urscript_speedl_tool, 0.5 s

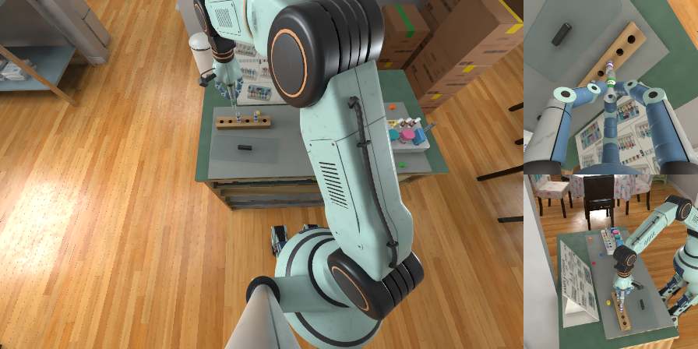R -108 493 498, 0 100 1, -23 -1 97, 11, tips 0 -14 146, 11 6 146, -12 6 147. Base. Camera 1493, 0 93 36, 100 0 0

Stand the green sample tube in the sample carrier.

speedl(in_tool([-0.211, -0.061, -0.089, 0.00, -0.01, 0.00]), a=5)
rq_move(255)
set_thumb([0.000, 0.000, 0.000])
set_index([0.000, 0.000, 0.000])
set_middle([0.000, 0.000, 0.000])
set_base([0.000, 0.000, 0.000])
